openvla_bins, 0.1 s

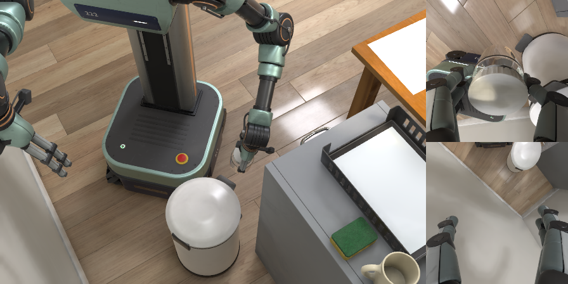R -363 33 984, 3 51 86, 97 20 -15, 126, tips 0 -75 146, 12 74 147, -12 74 147. L 102 51 1720, -13 31 94, -19 93 -33, 71, tips 0 46 145, 12 -42 147, -12 -42 147. Camera 1890, -4 -51 -86

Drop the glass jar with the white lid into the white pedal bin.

128 128 128 128 128 128 255 128 128 128 128 128 128 128 128 128 127 132 143 128 121 138 114 128 128 128 128 128 128 128 128 128
